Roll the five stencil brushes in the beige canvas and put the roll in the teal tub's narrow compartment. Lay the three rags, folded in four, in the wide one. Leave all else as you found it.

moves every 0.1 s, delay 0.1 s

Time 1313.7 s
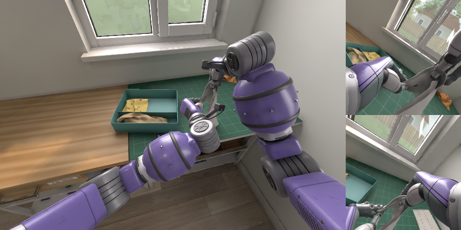C544 R539567360496597525509475596000t514539626i519553626m504553626r487547622e570579281 L528587358553539575580506441000t515461625i522450626m506449626r487453621e459592276 E502545

R503496500502494507500 L494490502499509508500
R503496500502495507500 L495489501499509508500
R502497500501495507500 L494489501499508509500
R502497500501495507500 L494489502499508509500e484488511
R503496500502495507500 L495489502499508508500
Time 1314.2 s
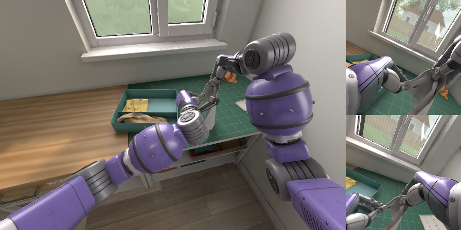C544 R539564360481595527502473596000t514539626i519553626m504553626r487547622e572580279 L525582358557549566569516429000t515461625i522450626m506449626r487453621e451588280 E502545

R503496500502495507500 L496488502499508508500
R502497500501495507500 L496488501499508508500
R502497500501495507500 L496488501499508508500
R502496500502495507500 L496488502499509509500
R502496500502495506500 L496488502498509509500
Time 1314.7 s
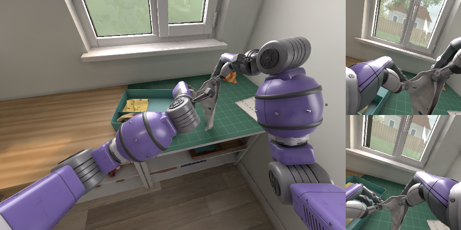C544 R540563360467591527497471596000t514539626i519553626m504553626r487547622e574582277 L523577359558558557555524420000t515461625i522449626m506449626r487453621e444583285 E502545

R502496500501497504500 L496488502499508508500
R502497500 L497488501499508508500
R502496500 L497488501499508508500
R501496500 L498487502499508508500e490481511
R501496500 L498488502499508509500
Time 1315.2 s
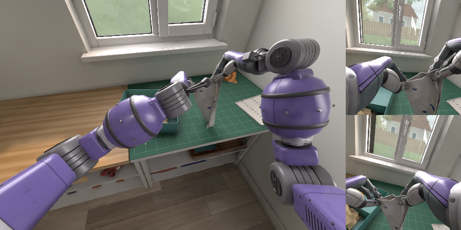C544 R541560360461588527495469595000t514539626i519553626m504553626r487547622e574582277 L521571359556568547538530412000t515461625i522449626m506449627r487453621e438575290 E502545

R501496500 L498488502498508509500
R501496500 L498488501498509508500
R501496500 L498487502499509508500
R501496500 L499487502499508508500
R501496500 L500487502499508508500
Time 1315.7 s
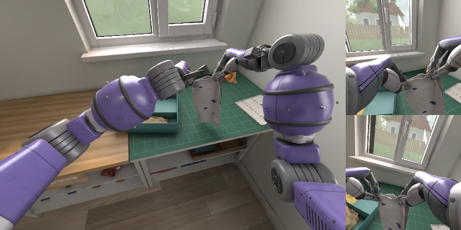C544 R541558360461588527495469595000t514539626i519553626m504553626r487547622e575581278 L520565360551577538519532407000t515461625i522449626m506449627r487453621e435566295 E502545

R501496500 L500486502499508509500
R501495500 L500487501499508509500
R501495500 L500487501499508508500
R500494500 L499486501499508508500
R498491500 L497484502499507506500
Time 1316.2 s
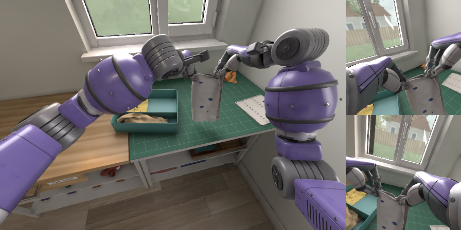C544 R542556360461588527495469595000t514539626i519553626m504553626r487547622e575579279 L520559360543585529501532405000t515461625i522449626m506449627r487453621e434557298 E502545

R496488500 L495483501499504504500
R494484500 L493481501499502502500e495484503
R492481500 L491479500
R491479500 L490478500
R491480500 L490479500
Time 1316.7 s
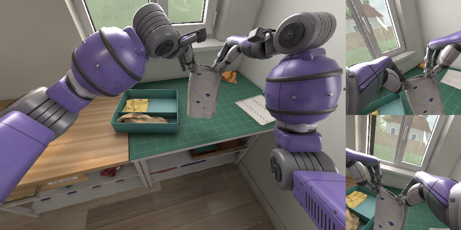C544 R539549360460588527495469595000t514539626i519553626m504553626r487547622e574575283 L517550361539588525492531405000t515461625i522449626m506449627r487453621e433549301 E502545

R493483500 L492482500
R495488501 L494487500
R497494501 L496493500
hold
hold
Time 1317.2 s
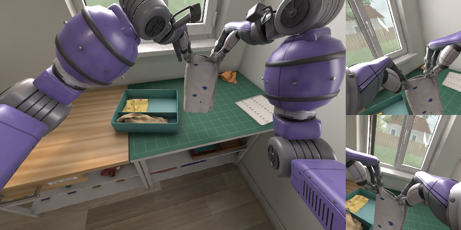C544 R535542361461588527495469595000t514539626i519553626m504553626r487547622e572570287 L514542361539588525492531405000t515461625i522449626m506449627r487453621e431545301 E502545

R501500500
hold
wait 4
B506500500
B520500500
B536501499
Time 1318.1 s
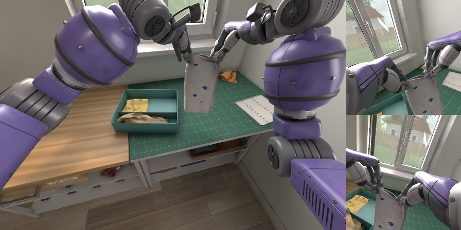C544 R535541361461588527495469595000t514539626i519553626m504553626r487547622e572570288 L514542361539588525492531405000t515461625i522449626m506449627r487453621e431545302 E502545

B548501499
B551501499
B546501499
B532501499
B515500500
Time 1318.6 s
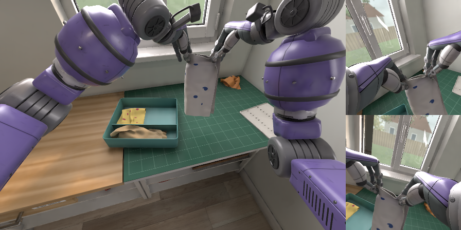C545 R536540362460588526494469595000t514539626i519553626m504553626r487547622e573568288 L514541362539589525493530405000t515461625i522449626m506449627r487453621e432543301 E502545

hold
hold
hold
hold
hold
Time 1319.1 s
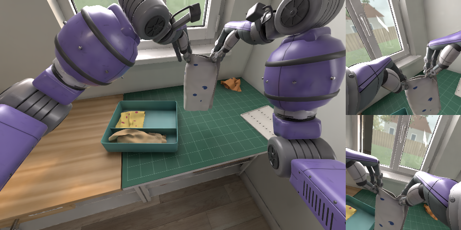C544 R535541360461588527495469595000t514539626i519553626m504553626r487547622e571569287 L513541360539588525491531405000t515461625i522449626m506449627r487453621e430545302 E502545

hold
hold
L500500500
hold
R497500500 L497500500
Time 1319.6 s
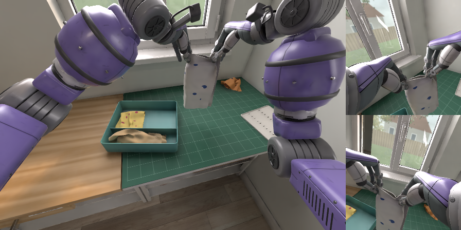C544 R535541360461588527495469595000t514539626i519553626m504553626r487547622e571569287 L513542360539588525491531405000t515461625i522449626m506449627r487453621e431545301 E502545

R493500500 L492499499
R486500500 L485499499
R480500500500500499500 L480499499
R477500500 L476499499
R476500500e491497504 L476498499
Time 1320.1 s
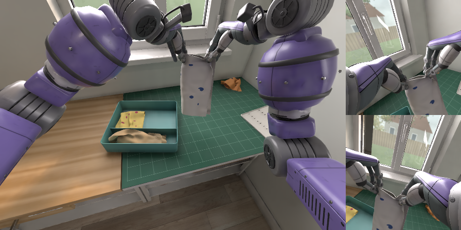C544 R530541360461588527495469595000t514539626i519553626m504553626r487547622e568569287 L508542360539588525491531405000t515461625i522449626m506449627r487453621e426545300 E502545

R477500500500500499500e498495504 L476499499
R477501501e498494504 L476498498
R477501501500501499500e497494504 L476499498
R476500500e499492504 L476498499
R477500500e497493505 L475499499
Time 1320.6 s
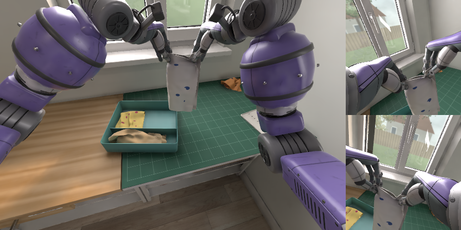C544 R518542360462589527495469595000t514539626i519553626m504553626r487547622e565567290 L496541360540588525491531405000t515460625i522449626m506449627r487453621e417546296 E502545

R478501500500500499500e496493505 L476499499
R477502500e497491505 L476500499
R478502500500500499500e500489505 L476500498
R479505500500500499500e502490504 L477502497
R480507499e499493504 L478504496
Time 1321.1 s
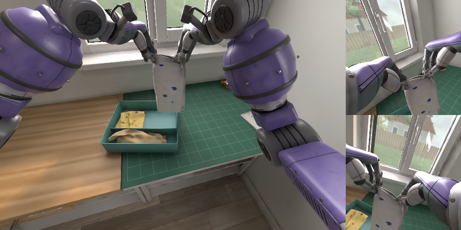C544 R505542360464589527495469595000t514539626i519553626m504553626r487547622e564563292 L484541359539588525491531405000t515460625i522449626m506449627r487453621e408547290 E502545

R481508498500501498500e497495503 L480507496
R483511497e499495502 L481510495
R486513497500501498500e501498500 L484512494
R489517496e500504498 L487515493
R492518494500500499500 L491517492
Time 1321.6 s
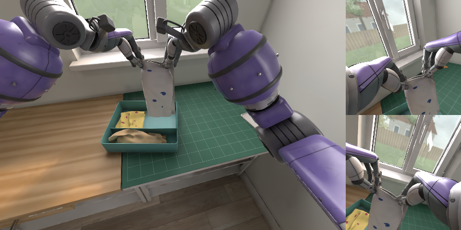C544 R496547359466590528495469595000t514539626i519553626m504553626r487547622e563560293 L474546357540588525491531405000t515460625i522449626m506449627r487453621e400549283 E502545

R495519493500500499500 L493518491
R498519490 L495518489
R500518488 L497516488
R501517486 L499514485
R502515484 L499513483
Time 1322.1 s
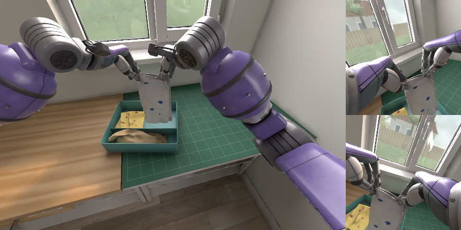C544 R492556355467590528495469595000t514539626i519553626m504553626r487547622e564566291 L471555352539588525491531405000t515460625i522449626m506449627r487453621e394552276 E502545

R502512484 L499511483
R502509486 L499507486
R501505491 L499503491
hold
R502502500
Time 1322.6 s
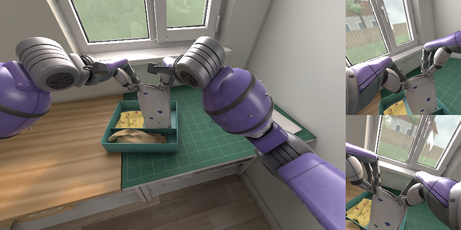C544 R492561348467590528495469595000t514539626i519553626m504553626r487547622e565571287 L471559345539588525491531405000t515460625i522449626m506449627r487453621e391554271 E502545

L500500500
hold
hold
hold
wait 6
R502503501 L499502500
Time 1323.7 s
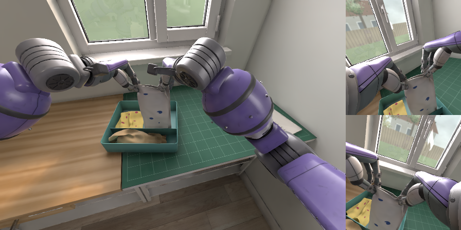C544 R492561347467590528495469595000t514539626i519553626m504553626r487547622e566571287 L471560344539588525491531405000t515460625i522449626m506449627r487453621e391554271 E502545

R502507501 L499506501
R502511503 L499509502
R502512505 L499511505
R502511508 L499510508e500502500
R502510511 L500508511e501501502
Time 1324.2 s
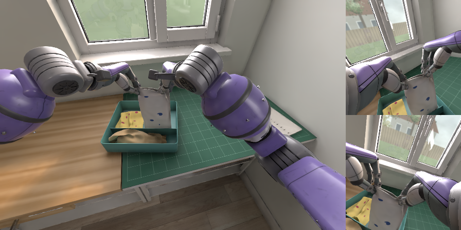C544 R492565349467590528495469595000t514539626i519553626m504553626r487547622e566573286 L471564346539589525491530405000t515460625i522449626m506449627r487453621e391556270 E502545

R502508514 L500506513
R502507515 L500506514
R502507515 L500506514
R502508514 L499507513
R502509514 L499508513
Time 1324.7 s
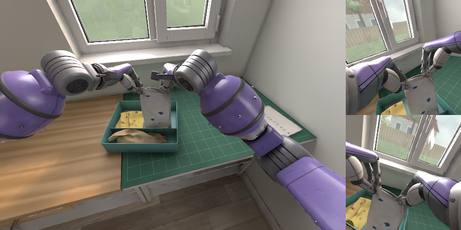C544 R492568355467590528495469595000t514539626i519553626m504553626r487547622e565573286 L471567352540588525491530405000t515460625i522449626m506449627r487453621e393557272 E502545

R502510513500501499500 L500509513
R502511512 L500510512
R502511512 L499510511
R502512512500500499500e501499501 L499510511
R502512512e501498501 L499510511
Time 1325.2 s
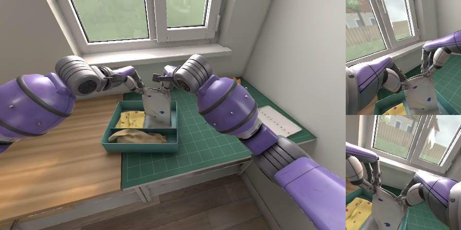C544 R492573361468591528495469595000t514539626i519553626m504553626r487547622e564573286 L471572358540588525491530405000t515460625i522449626m506449627r487453621e396559274 E502545

R502512512 L500511511
R502511512500501499500 L500511512
R503512511 L500511512
R502512511 L499511511
R502513511 L500511510
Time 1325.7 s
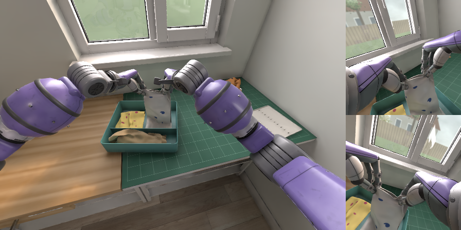C544 R493579367469591528495469595000t514539626i519553626m504553626r487547622e563573286 L471578364540588525491530405000t515460625i522449626m506449627r487453621e399561276 E502545

R502513512500500499500 L499511511
R502512512 L499511511
R502512511499501499500 L500511511
R502512511 L500512510499500500500
R502512511499501498500 L500511510
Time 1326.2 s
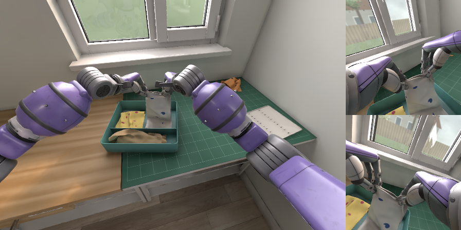C544 R492585372470591527495470595000t514539626i519553626m504553626r487547622e561573287 L471584370540588525491530405000t515460625i522449626m506449627r487453621e402564278 E502545

R502510509 L500509509
R502508507 L499506506
L499503503
hold
hold
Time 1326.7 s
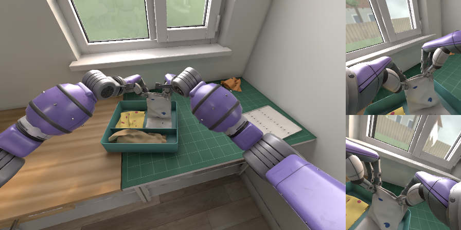C544 R492589376471592527495471595000t514539626i519553626m504553626r487547622e559573287 L471587373540589524491530405000t515460625i522449626m506449627r487453621e404565279 E502545

hold
R503502501 L500500501
R503503503 L500501502499500500500
R503504505499500500500 L500503504
R502505507 L499505507499500500500
R502507509498500499500 L499506509498500500500
R502509510498501499500 L499507510
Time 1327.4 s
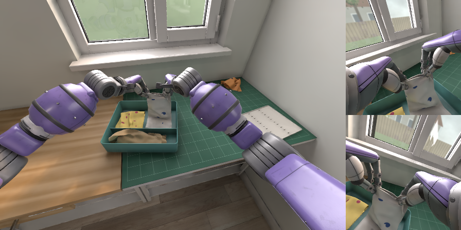C544 R493590377470592526495471596000t514539626i519553626m504553626r487547622e558573288 L471589374540589523491529405000t515460625i522449626m506449627r487453621e405565280 E502545

R502509510498501500500 L500507510498500500500
R503508510498500500500 L500508510498500500500
R503507510498500499500 L500507511
R502507508 L500506509499500500500
R502505506 L500504506
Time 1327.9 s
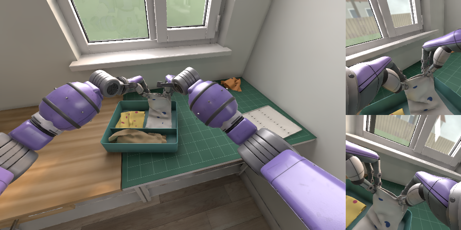C544 R493593382471593522495475597000t514539626i519553626m504553626r487547622e555570290 L471593379540590520491525404000t515460625i522449626m506449627r487453621e409565283 E502545

R502503504
hold
R502501501499500500500
hold
hold
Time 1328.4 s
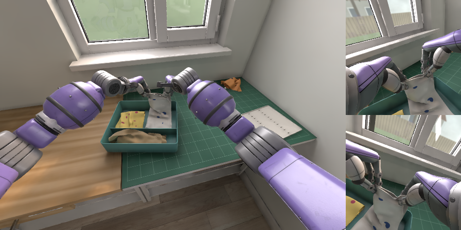C544 R493595383471593522494476597000t514539626i519553626m504553626r487547622e554570290 L471594381540590520492525403000t515460625i522449626m506449627r487453621e411565284 E502545

R502502498 L499502498499500500500
R502504495500501499500 L499503496
R502506493499501498500 L500506493499500500500
R502507491 L500507491499500500500e494500496
R502509489498501498500 L499508490498500499500
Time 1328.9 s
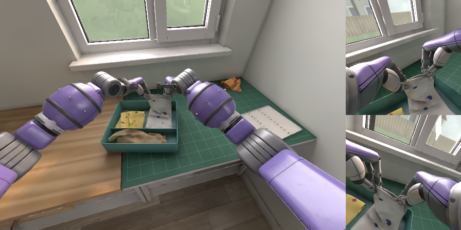C544 R493596381472594521495476597000t514539626i519553626m504553626r487547622e554571289 L471595379540590519492524403000t515460625i522449626m506449627r487453621e410566283 E502545

R501509489 L499508490
R501508489498501498500 L500508489498501499500
R502509489498500498500e506504497 L500508489
R502509489e507504497 L499508490
R502509489499500499500 L500509490498500500500
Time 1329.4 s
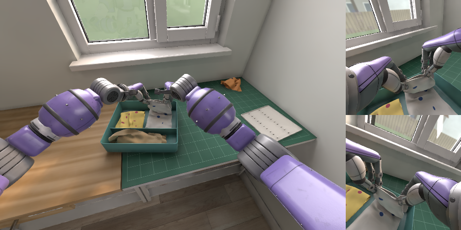C544 R493600376475595519495479598000t514539626i519553626m504553626r487547622e556574287 L471599374541590516491521403000t515460625i522449626m506449627r487453621e407567280 E502545

R502509489499501498500 L500509490
R501509490498501498500 L500508489499500499500
R501509490 L499509489499500499500
R501509489498500499500 L499509490
R502510489 L500509490498501500500
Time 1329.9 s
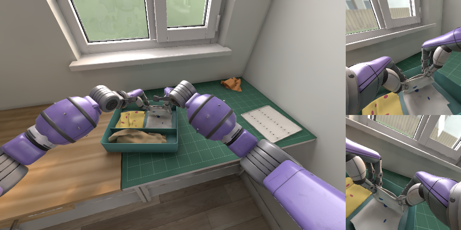C544 R492604370476596518495481598000t514539626i519553626m504553626r487547622e558577285 L471604368541590514492519402000t515460625i522449626m506449627r487453621e405569277 E502545

R502510490499500498500 L500509490
R502510490499500498500 L500509490498500499500
R501510490498501498500 L499510490
R501510490 L499510491499500499500
R501510491498500499500 L500510491498501500500
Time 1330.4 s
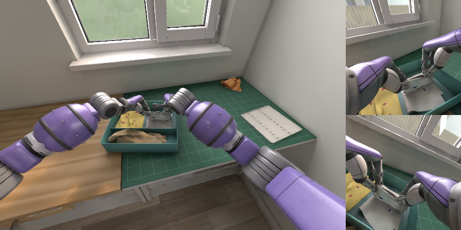C544 R493608365478596516495483598000t514539626i519553626m504553626r487547622e559580282 L471609363542590512492517402000t515460625i522449626m506448627r487453621e403571273 E502545

R502511491498500499500 L500510491
R502510491 L500509492498500499500
R502509493499500499500 L500508493
R502507495 L500506495
hold
